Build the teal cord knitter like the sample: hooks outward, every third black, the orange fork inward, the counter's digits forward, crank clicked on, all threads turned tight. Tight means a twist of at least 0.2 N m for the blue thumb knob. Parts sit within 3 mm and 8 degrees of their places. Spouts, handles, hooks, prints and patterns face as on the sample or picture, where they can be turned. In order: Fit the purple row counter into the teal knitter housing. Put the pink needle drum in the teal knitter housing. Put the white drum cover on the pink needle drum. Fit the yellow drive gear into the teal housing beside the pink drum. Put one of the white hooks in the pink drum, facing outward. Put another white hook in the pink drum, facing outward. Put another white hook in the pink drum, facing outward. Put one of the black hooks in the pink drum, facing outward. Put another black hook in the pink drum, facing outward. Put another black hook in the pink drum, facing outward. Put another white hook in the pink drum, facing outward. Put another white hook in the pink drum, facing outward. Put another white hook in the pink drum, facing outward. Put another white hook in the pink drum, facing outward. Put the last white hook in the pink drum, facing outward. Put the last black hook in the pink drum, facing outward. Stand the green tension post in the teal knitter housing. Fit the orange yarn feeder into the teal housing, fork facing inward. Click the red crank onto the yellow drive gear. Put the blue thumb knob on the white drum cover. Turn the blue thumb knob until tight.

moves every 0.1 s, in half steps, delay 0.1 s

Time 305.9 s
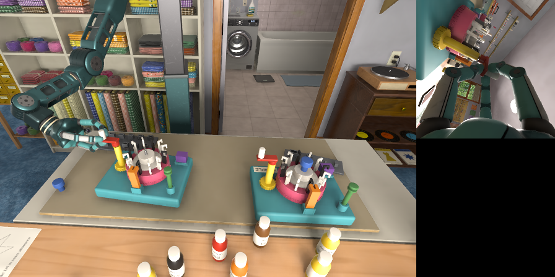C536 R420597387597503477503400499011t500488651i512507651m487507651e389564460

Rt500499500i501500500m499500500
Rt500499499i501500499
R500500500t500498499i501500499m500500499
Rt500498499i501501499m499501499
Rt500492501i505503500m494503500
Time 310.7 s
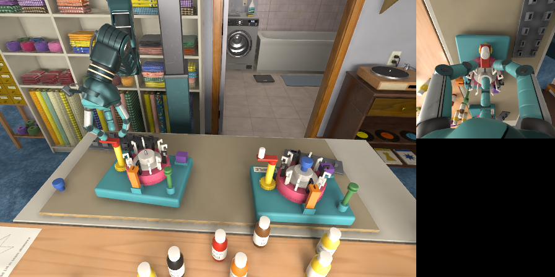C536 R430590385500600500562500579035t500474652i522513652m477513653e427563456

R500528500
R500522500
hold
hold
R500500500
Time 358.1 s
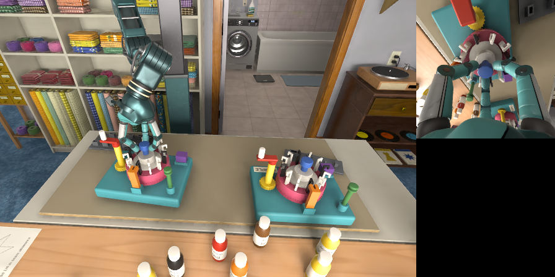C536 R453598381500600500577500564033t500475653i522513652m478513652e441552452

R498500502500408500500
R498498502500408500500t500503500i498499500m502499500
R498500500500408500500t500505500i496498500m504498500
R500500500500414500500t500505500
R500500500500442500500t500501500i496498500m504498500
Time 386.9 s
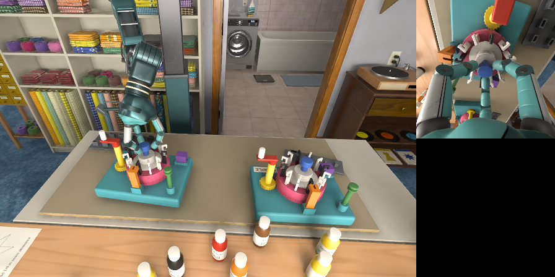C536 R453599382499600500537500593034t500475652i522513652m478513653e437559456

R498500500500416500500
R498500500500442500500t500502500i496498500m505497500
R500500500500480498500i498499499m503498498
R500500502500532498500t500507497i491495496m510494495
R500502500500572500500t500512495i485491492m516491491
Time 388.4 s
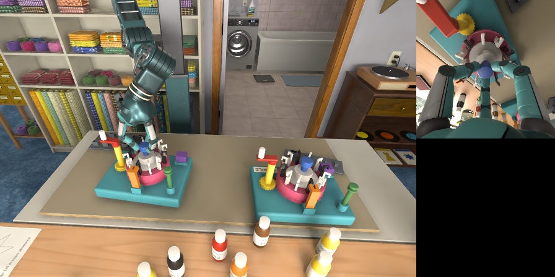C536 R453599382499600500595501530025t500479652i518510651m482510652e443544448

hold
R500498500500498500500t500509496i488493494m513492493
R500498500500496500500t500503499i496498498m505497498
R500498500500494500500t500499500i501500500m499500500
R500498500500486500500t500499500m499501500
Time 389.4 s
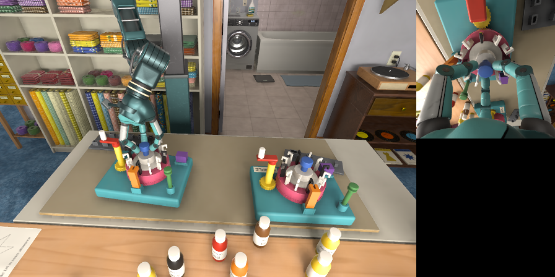C536 R453599382499600500566500575032t500475652i521512652m479512652e440554453

R498500500500408500500t500502500i498499500m502499500
R500500500500408500500t500504500i497498500m504498500
R500500500500414500500
R498500500498442500500t500504500i499500500m504498500
R500500500500480498500t500501500m501499500
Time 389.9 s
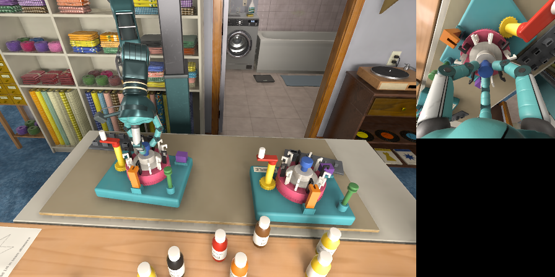C536 R453599381499600500493500600028t500477652i520512652m481511653e433563458

R500502502500532498500t500506498i492495497m509495496
R500504502500574500500t500510495i485491493m515492492
R500506502500594500500t500511495
R500506500502598500500t500512494i484491492m516491491
R500506500502598500500t500513494i483490491m517490490
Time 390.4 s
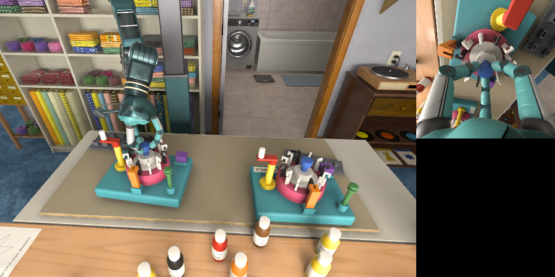C536 R453599381500600499538500592025t500479652i518511652m482510652e435562457

R500506500500598502500t500515493i481489489m519489489
R500508500500598502500
R500508500502592502500i481489490
R498508502502560500500
R498508502502526500500
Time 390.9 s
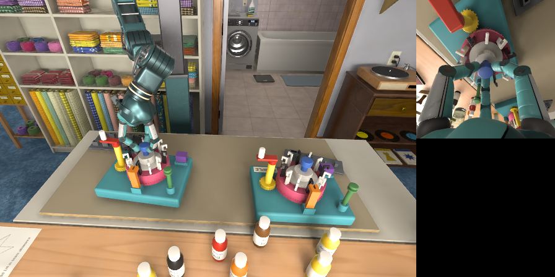C536 R453599381500600499594501535024t500479652i518510651m483510651e443547449

hold
hold
Rt500511496i485492493m514492493
Rt500504499i495497498m505497498
Rt500499500i501500500m499500500
Rt500499500
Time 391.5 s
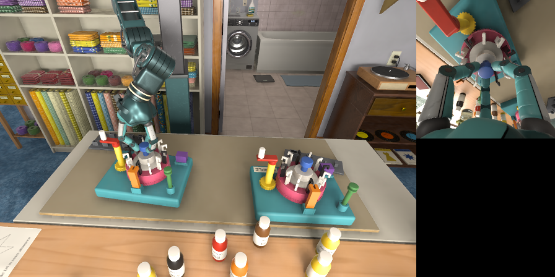C536 R453599381500600499595501531025t500479652i519511652m482510652e443544447

Rt500498500i501501500m499501500
Rt500498500i502501500m499501500
R500502502500500500500t500497500i502501500m498501500
hold
Rt500499500
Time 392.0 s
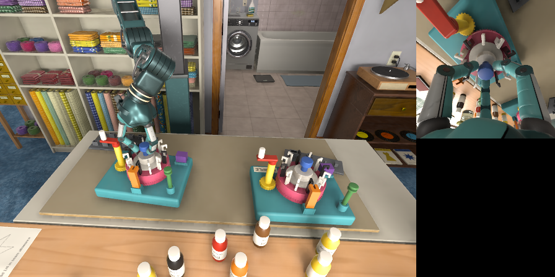C536 R453600381500600500595500530031t500476652i521512652m480512652e443544448

Rm498501500
R500500500t500499500i501501500
Rm498501500
Rt500498500
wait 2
R500484500i501500501
R500468500
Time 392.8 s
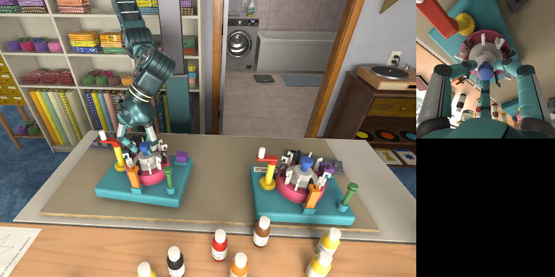C536 R453600382500600500595500530037t500473652i523513652m477513652e443544448

R494448500502494498500
R484438501502486496500t500501501i499500500
R462436502504468492500t500502499i495497498m504498499
R442442507504452492500t500501501i499500500m500500501
R423454512500444496500
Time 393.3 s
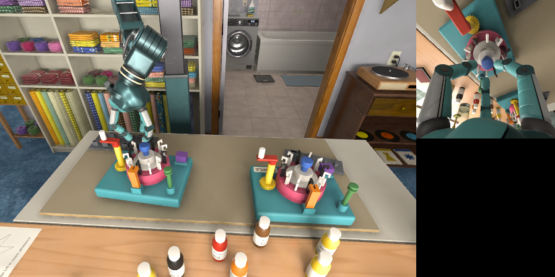C536 R449587382503600501591497541036t500474652i523513652m477513652e440546448

R421470516496444502500t500499501
R433490517496454506500
R451504514496468508500
R474516509498484504500
R492520504
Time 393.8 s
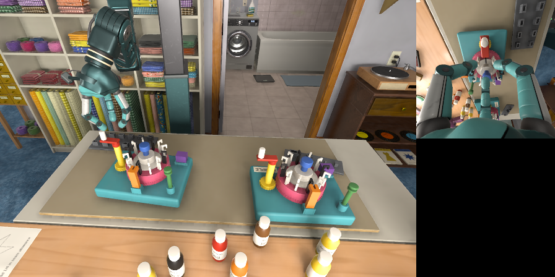C536 R432581385501600500566499575036t500473653i523513653m477513653e429558452

R500514500
hold
hold
hold
R500510500500498502500
R500522500
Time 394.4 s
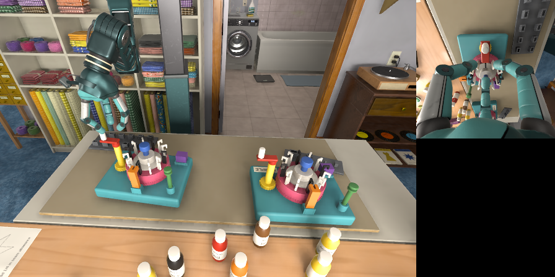C536 R430584385500600500565500576036t500473653i523513653m477513653e428560454

R500532502
R500536502
R500538500
R500532500
R498528500
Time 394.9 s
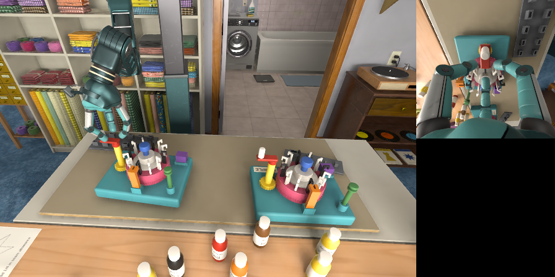C536 R430591385500600500564500577036t500473653i523513653m477513653e428563456

R500522500
R500512500
hold
hold
Rt500504500i497498500m503498500
Rt500506500i495497500m505497500
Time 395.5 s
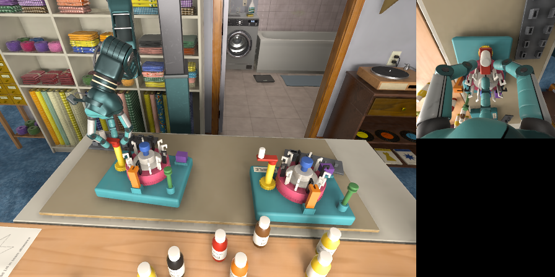C536 R430596385500600500564500577036t500473653i523513653m477513653e427565458

Rt500506500
Rt500506500i495497500m505497500
Rt500506500i495497500m505497500
Rt500501499i499499499m505497499
Rm505497500
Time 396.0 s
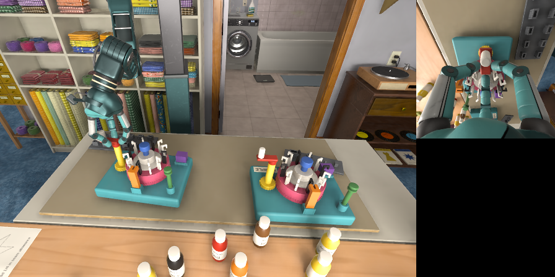C536 R430596385500600500564500577023t500480654i518510654m483510653e427565458

R500502502t500505498i495497498m503498499
Rt500510497i490494496m507496496
Rt500512496i487492495m509495494
Rm509494495
hold
Rt500511495i488492494m510494495
Rt500512495i487492493m511493494
Rt500514494i485491492m512493493
Ri485490492m513492493
Ri485490492
R500498502i485490492
Ri485490492
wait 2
Ri485490492m512492493
R498496502i485490492
Ri485490492
Ri485490492
Ri485489492
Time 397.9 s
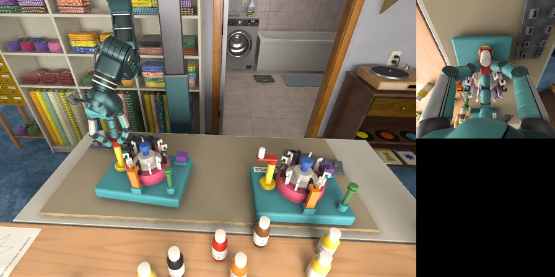C536 R430596385500600500564500577019t500481653i517510653m487508652e427565458

Ri485489492m512492493
Ri485489492m512492493
R500498502i485489492m512492493
R500500502t500510496i489492494m509494495
Rt500504499i496497499m503498499
Rt500499500i501500500m499500500
Rt500499500i501501500m499501500
Rt500498499i502501499m499501499
Rt500498499m498501499
R498500500t500495500i505503500m494503500
Rt500495499i503502500
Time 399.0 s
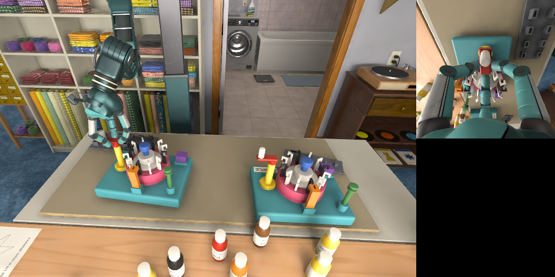C536 R430596385500600500564500577025t500478653i519511653m484509652e427565458

Rt500498500
hold
Rt500502500
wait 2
R500486500
R500468500
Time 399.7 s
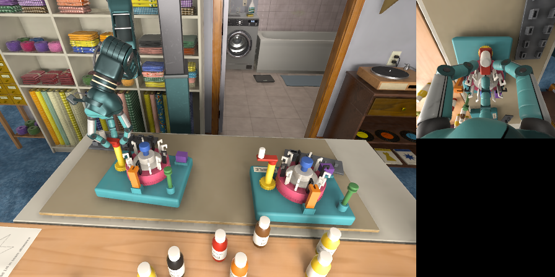C536 R430596385500600500564500577032t500476653i522513653m479512653e427565458

R500448500
R500436502t500498500i502501500m498501500
R497424512496498502500t500492500i506504500m493504500
R493420524492496504500t500489500i509505500m490506500
R488426543488494507500
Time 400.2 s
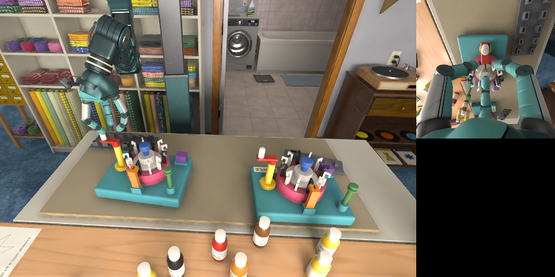C536 R430582386499600499564502577037t500473653i524514653m477513653e428561454

R485440559486494509500
R483460569488496507500
R483478567490498503500
R485496553496500500500
R490508536502500498500
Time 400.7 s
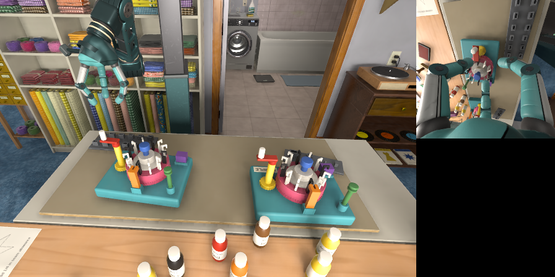C536 R426569400494599486560514579054t500465653i531518653m469518653e429567460

R493510516
hold
R500500500
hold
hold
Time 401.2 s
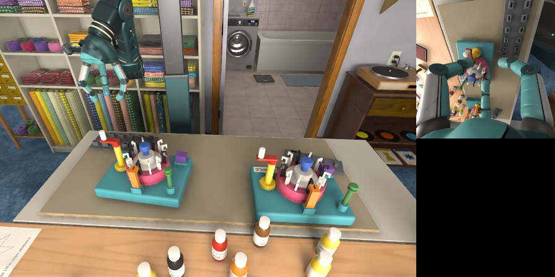C536 R425570405495599487560513579055t500464653i531518653m469518653e428569463

hold
hold
hold
hold
hold
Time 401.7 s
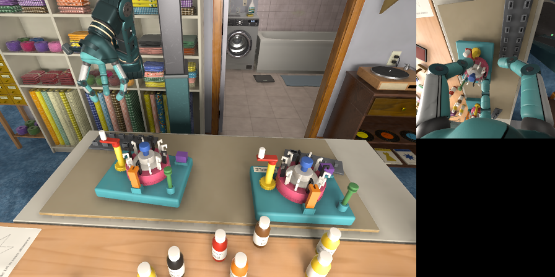C536 R425570405495599487560513579055t500464653i531518653m469518653e428569463

hold
hold
hold
hold
hold
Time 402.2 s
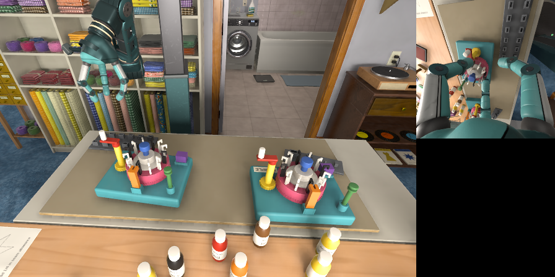C536 R425570405495599487560513579055t500464653i531518653m469518653e428569463

done
